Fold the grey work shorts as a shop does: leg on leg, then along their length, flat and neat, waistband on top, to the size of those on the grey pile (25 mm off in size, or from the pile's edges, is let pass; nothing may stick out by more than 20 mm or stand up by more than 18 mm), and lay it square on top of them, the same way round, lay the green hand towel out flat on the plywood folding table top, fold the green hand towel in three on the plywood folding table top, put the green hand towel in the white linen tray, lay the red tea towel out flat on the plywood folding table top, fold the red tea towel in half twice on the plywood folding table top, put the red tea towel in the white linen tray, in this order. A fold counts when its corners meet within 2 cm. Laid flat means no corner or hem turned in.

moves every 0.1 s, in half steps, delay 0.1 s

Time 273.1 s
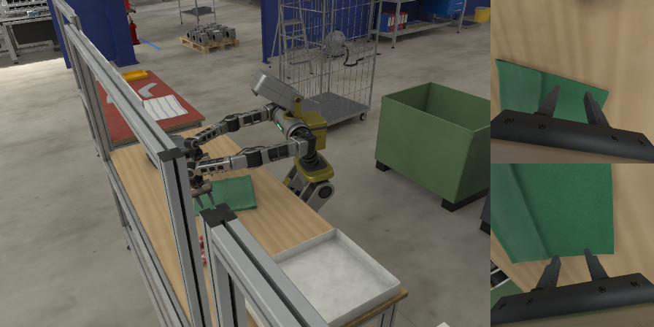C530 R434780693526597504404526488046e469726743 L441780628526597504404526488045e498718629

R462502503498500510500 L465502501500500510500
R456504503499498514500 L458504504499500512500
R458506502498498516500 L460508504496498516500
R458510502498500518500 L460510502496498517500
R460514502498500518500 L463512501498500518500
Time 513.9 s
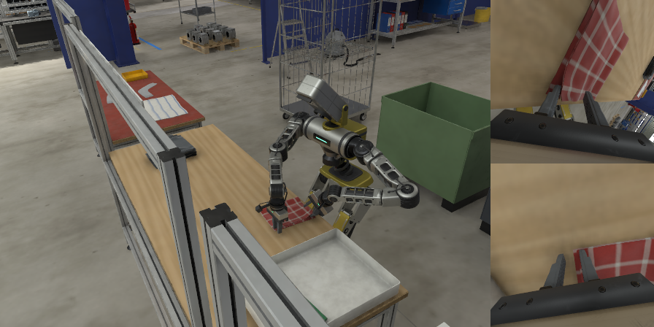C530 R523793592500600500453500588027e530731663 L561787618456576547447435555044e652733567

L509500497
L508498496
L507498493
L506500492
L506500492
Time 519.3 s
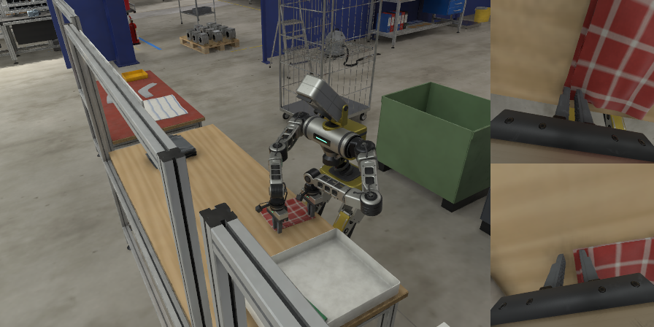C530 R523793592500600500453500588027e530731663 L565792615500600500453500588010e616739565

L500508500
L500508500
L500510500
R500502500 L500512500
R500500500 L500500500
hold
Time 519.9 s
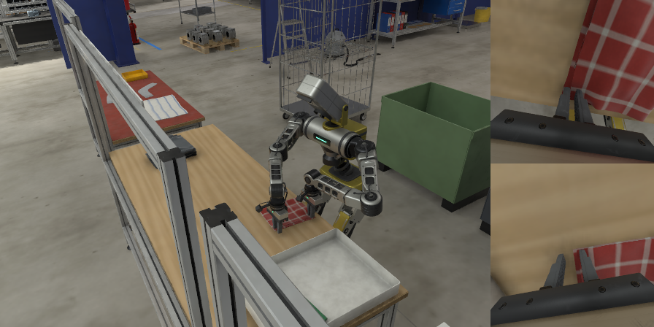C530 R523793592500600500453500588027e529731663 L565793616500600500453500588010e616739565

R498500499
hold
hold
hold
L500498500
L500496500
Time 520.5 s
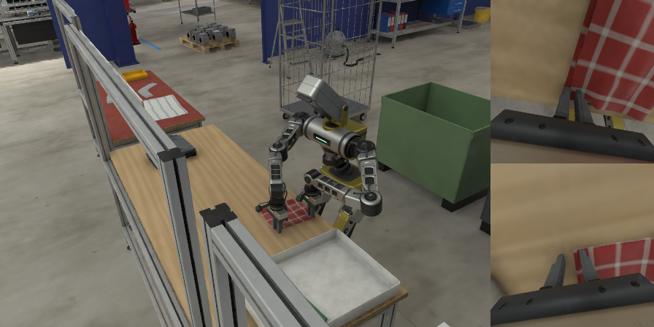C530 R523793592500600500453500588027e530731663 L565793616500600500453500588010e616739565

L500494500
L500494500
hold
hold
hold
L502498497502498501506
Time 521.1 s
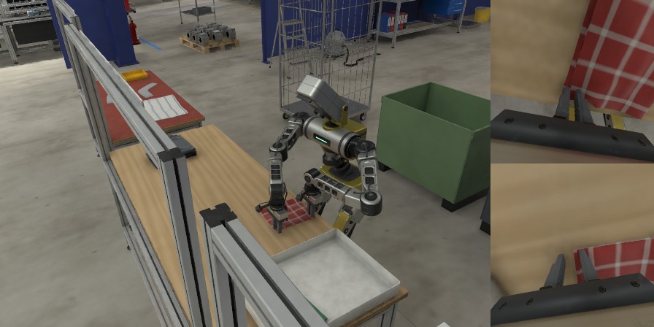C530 R523793592500600500453500588027e530731663 L565791616500600500453500588010e616739565

L505498493502498501513
L505500493
L503500492500500500507
L503498492
L505498493499500502505
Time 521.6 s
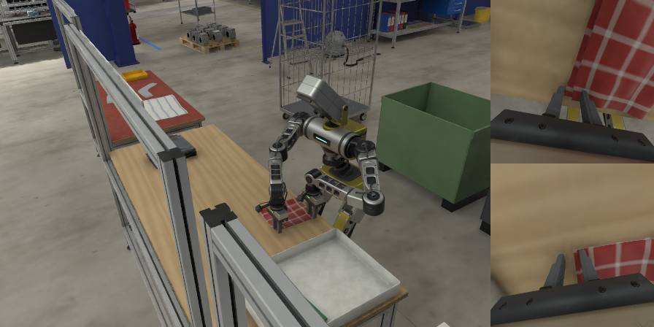C530 R523793592500600500453500588027e530731663 L565791614500600501452499588030e619738565

L505500493
L503500492
L503500492
L505500493
L505500493
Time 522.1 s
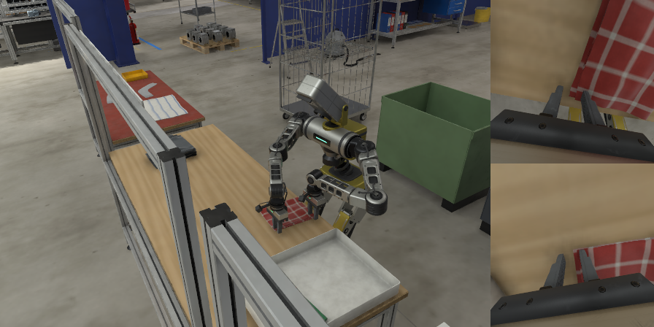C530 R523793592500600500453500588027e530731663 L566791612499600500452499588035e621738564

L503500492
L503500492
L505500493
L505500493
L505500493
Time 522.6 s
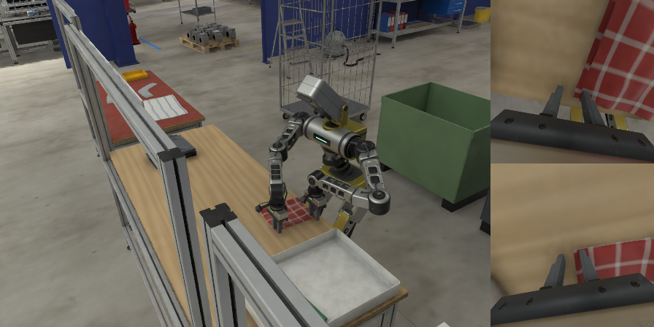C530 R523793592500600500453500588027e530731663 L567791610499600500452499588035e624737564

L503500495
hold
hold
R500492500 L500490500
R500482500500500500503 L500482500499500497500
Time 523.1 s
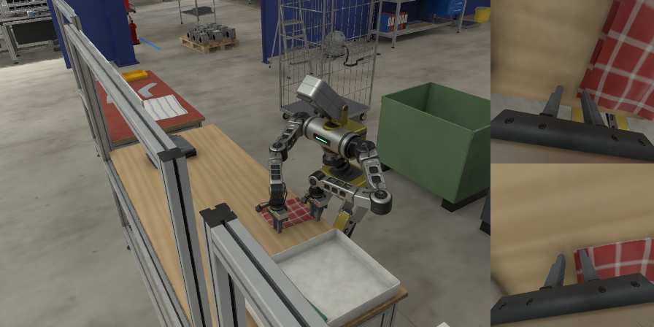C530 R523793592500600500453500588027e530731663 L568791609499600500452499588035e625737564

R499476502 L497480501
R498478503 L497480501
R498478506 L494482501
R497480508500498500505 L492484504500500500503
R493482510 L488484507
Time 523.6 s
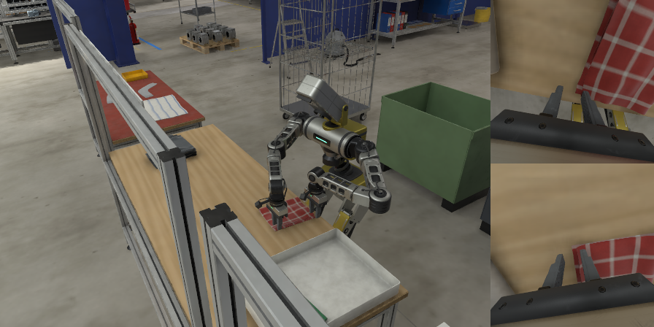C530 R523787592500600500453500588030e527728664 L568786609500600500452500588035e623735564

R492482512 L485486507
R494482513 L485488507
R494484513 L487488505
R497490508 L492492504
R499498502501500498503
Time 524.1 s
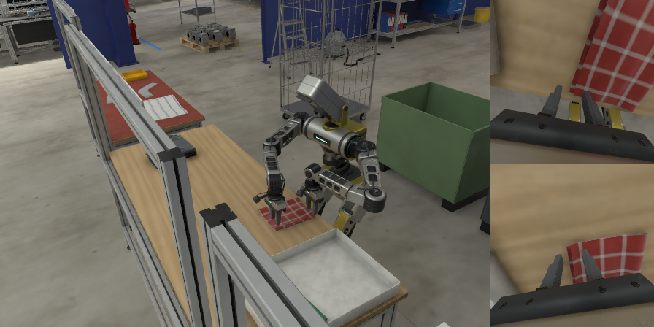C530 R521782595500600500452500588035e521725668 L564782611500600500452500588038e618734564

R500500500
R502500501500500500500
hold
hold
hold
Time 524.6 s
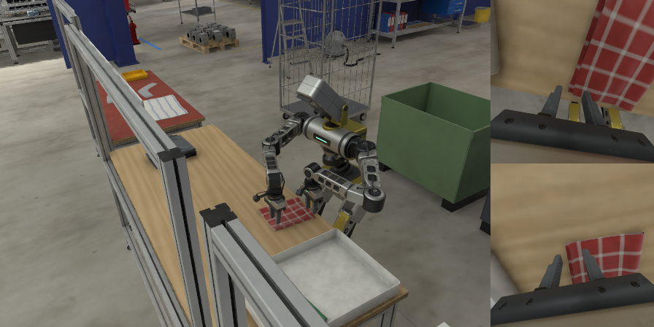C530 R521781596500600500452500588038e521725668 L564782611500600500452500588038e618734564

L502502497510496507500
L506504495521492515500
L510506492526490518500
L509506494525490520503
L508506496525492520500
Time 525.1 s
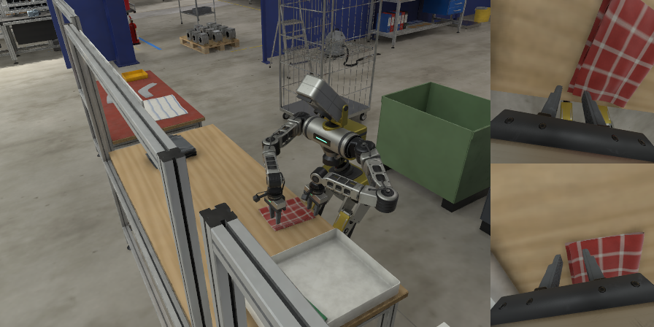C530 R521782596500600500452500588038e521725668 L565783610489598515448481583039e630734563

L509504494526492518500
L507504493525490517500
L507504493524490519500
L509506494525492520500
L509506494526492518500
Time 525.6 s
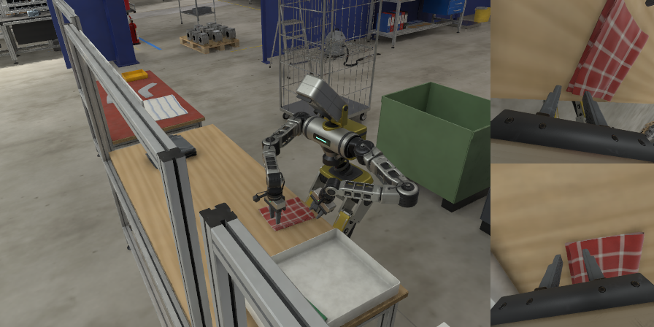C530 R521782596500600500452500588038e521725668 L567784609470588536448453571041e651731567

L509504494525490517500
L509504494524490519503
L509506494525492520500
L507504493525492517500
L503502495515494510500
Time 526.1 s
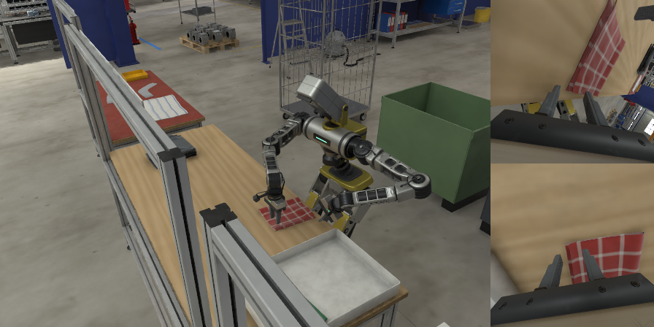C530 R521782596500600500452500588038e521725668 L570785607453572551452431554044e664725572

hold
hold
hold
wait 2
R502510497500500500497 L489500495498508499500
R503520495500500500496 L478500490498514499500
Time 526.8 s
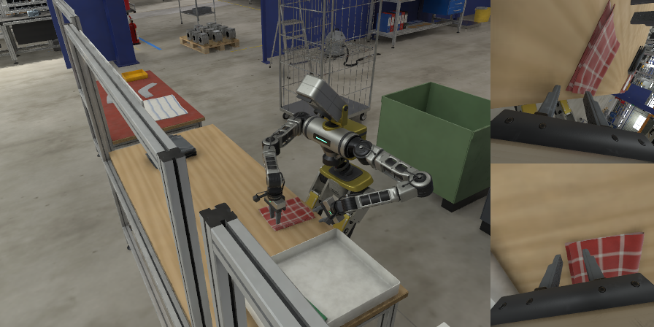C530 R521782596500600500452500588038e521725668 L570785607449567554454426548044e666724573

R503526495 L475502487498516499500
R502524497500502500500 L476502489497518498500
R501522498 L475500490497518498500
R501524498 L474500489498516499500
R501524498 L475502487498516499500
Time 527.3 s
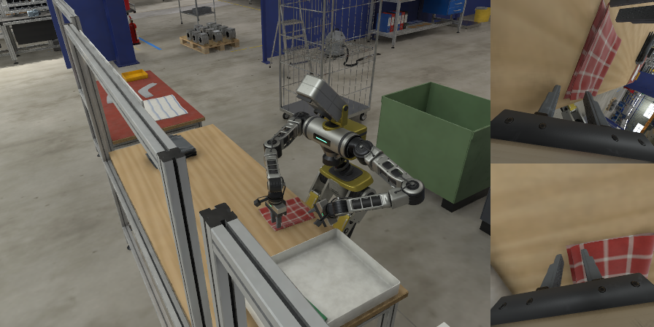C530 R522788595500600500453500588034e523728667 L564785604459569560461427557044e656731569

R500520500 L476502489498516499500
R500512500 L485500494497510501500
hold
L500500500500500500500
hold
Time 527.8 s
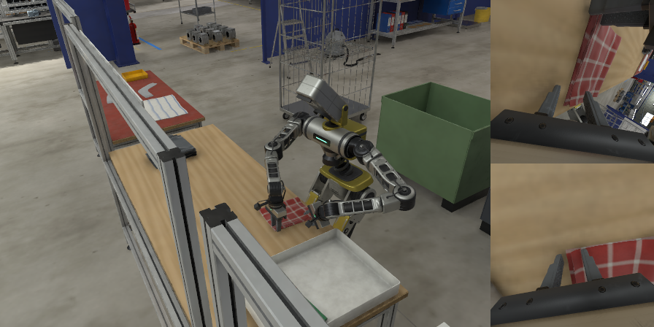C530 R522792595500600500453500588034e524731667 L559786602466570563467428562044e649735567

R500500500500500500494 L500500500
R498498503
R497498505500500500495
R497500505
R497500505500500500495
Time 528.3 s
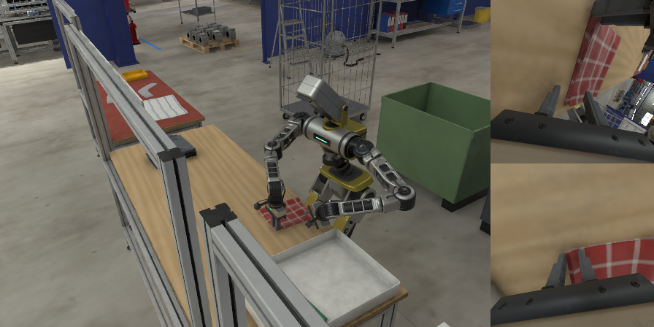C530 R522792595500600500453500588023e523730667 L559786602466570563467428561044e649735567

R497500505
R498500506500498500495
R498500506
R497500505500500500496
R497498505
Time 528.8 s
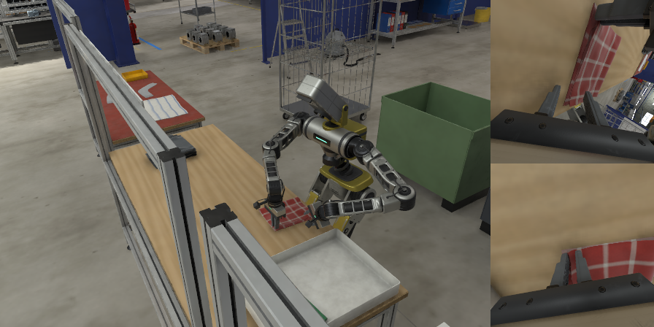C530 R521792597500600500452500588013e521731669 L559786602466570563467428561044e649735567

R497498505500500500495
R497500505500500500495
R499502504
hold
R499502502
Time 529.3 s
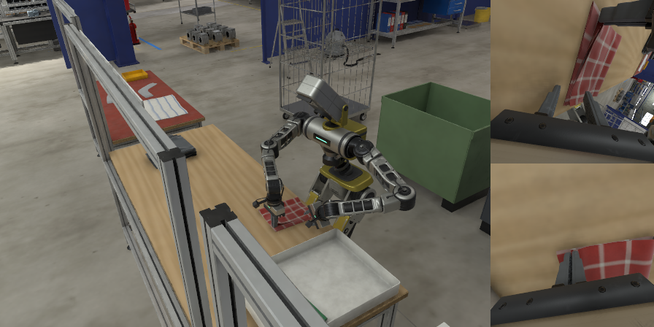C530 R520791598500600500452500588002e519730670 L559786602466570563467428561044e649735567

hold
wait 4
R500496500 L492502502
R501490503 L483502500
R501484503 L480502501e479502495
R501482503 L480502501
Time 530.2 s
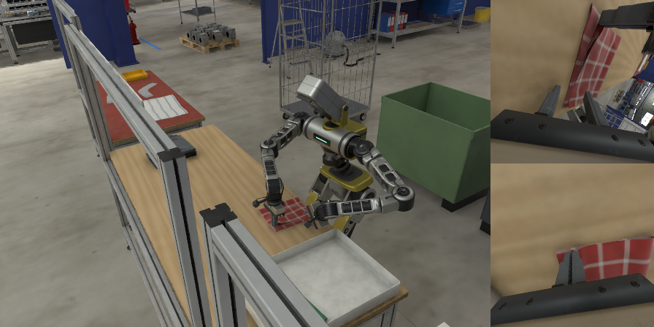C530 R520790598500600500452500588002e518730670 L557786602466570563467428561044e647736566

R502480504 L482502502
R501480506 L483502503
R500482507 L483500500
R500482507 L483500500
R502482508 L484502501
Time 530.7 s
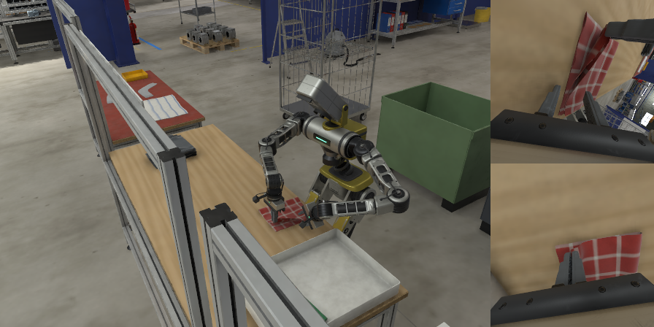C530 R520785600500600500452500588002e516727672 L552786602466570563467428561044e642737565

R503482507 L487502501
R503482507 L489502502
R502482508 L489502502
R500482510 L487502501
R500482507 L490500500
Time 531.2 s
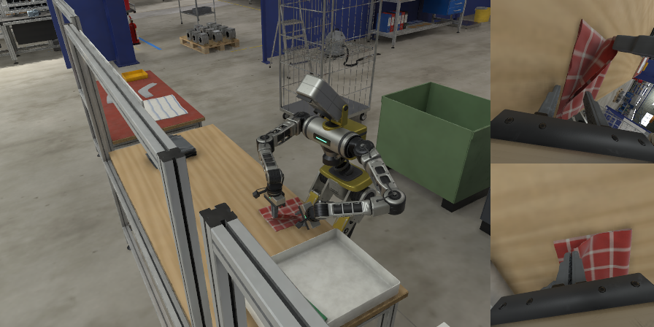C530 R521781602500600500452500588002e514725674 L549787603466570563467428561044e638738565

L494500501
R502498501
hold
hold
L500500500
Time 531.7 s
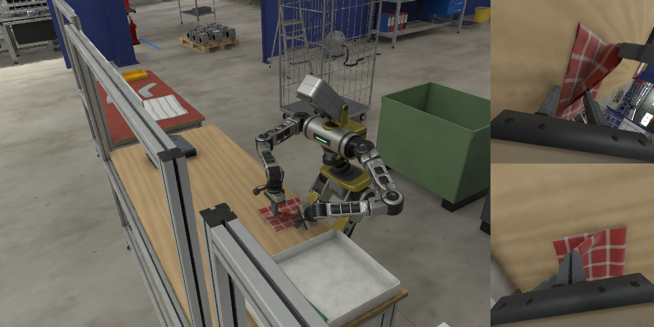C530 R521778603500600500452500588002e513723675 L547787603466570563467428561044e637739565

L497500505
L493500510
L493500514
L493500514
L491500513
L492500512
